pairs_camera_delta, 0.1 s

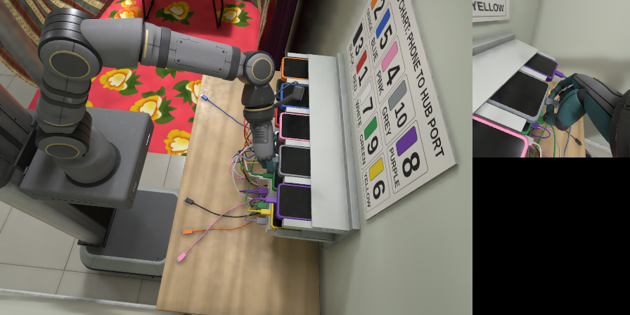R 86 12 669, 34 49 80, -23 87 -44, 1, tips 11 29 89, 17 47 92, 6 38 53. Base. Camera 832, 4 -46 -89

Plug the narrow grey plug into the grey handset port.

position x=+3 y=-1 z=-1 rotation rx=+0.0 ry=+0.1 rz=+0.0 grip=-1 thumb thumb_x=+8 thumb_y=+11 thumb_z=-4 index index_x=+1 index_y=-11 index_z=-7 middle middle_x=+0 middle_y=+0 middle_z=+1 | base forward=+0 left=+0 turn_left=+0.0
